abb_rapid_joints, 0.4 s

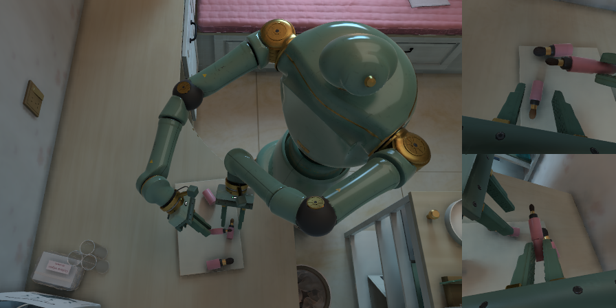R joints 94 15 -85 54 -69 82 -152, 612 24 871, -23 79 -57, 53 59 61, 13. L joints 117 -2 -119 99 -148 114 106, 535 52 829, 51 46 -73, 67 -75 0, 41. Torso joints 198. Base. Camera 704 218 1938, -26 -29 -92, -76 64 2
T_ROB_R: MoveAbsJ [93.9,15.2,-84.8,53.6,-68.9,81.9,-151.8], vmax, fine, tool0;
T_ROB_R: g_MoveTo 13.2;
T_ROB_L: MoveAbsJ [116.7,-1.5,-119.5,98.7,-147.5,114.4,105.8], vmax, fine, tool0;
T_ROB_L: g_MoveTo 40.5;
Set_torso [198.0];
Set_base [0.0,0.0,0.0];

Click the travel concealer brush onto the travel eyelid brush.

T_ROB_R: MoveAbsJ [93.9,15.2,-84.8,53.7,-68.9,81.9,-151.7], vmax, fine, tool0;
T_ROB_R: g_MoveTo 0.0;
T_ROB_L: MoveAbsJ [113.5,-0.5,-121.2,97.3,-149.7,111.4,106.9], vmax, fine, tool0;
Set_base [0.0,-0.1,0.0];
